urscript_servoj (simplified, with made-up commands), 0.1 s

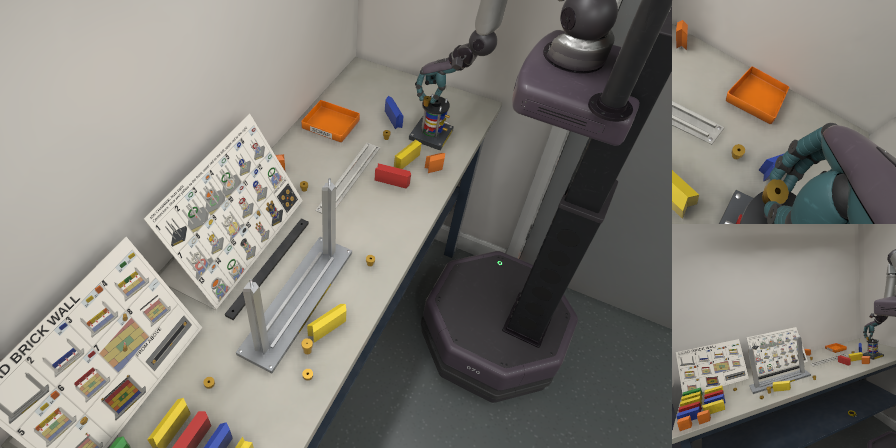R joints 39 70 11 118 -33 -38 -2, 431 -80 154, 2 19 -98, 100 0 2, 16, tips 15 28 124, 24 60 125, 6 59 125, -11 43 56, -22 42 51. Torso joints 979. Base. Camera -59 1315 1258, 33 -56 -76, -86 -51 0
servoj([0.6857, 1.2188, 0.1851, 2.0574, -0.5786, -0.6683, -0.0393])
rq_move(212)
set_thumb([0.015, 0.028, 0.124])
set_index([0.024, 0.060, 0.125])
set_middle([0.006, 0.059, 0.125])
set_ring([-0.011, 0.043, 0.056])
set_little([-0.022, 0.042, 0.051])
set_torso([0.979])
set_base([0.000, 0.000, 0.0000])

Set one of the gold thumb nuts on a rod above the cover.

servoj([0.6838, 1.2251, 0.1842, 2.0526, -0.5770, -0.6703, -0.0404])
rq_move(207)
set_thumb([0.015, 0.026, 0.124])
set_index([0.024, 0.062, 0.125])
set_middle([0.006, 0.061, 0.125])
set_ring([-0.011, 0.043, 0.055])
set_little([-0.021, 0.041, 0.052])
set_base([0.000, 0.000, -0.0001])
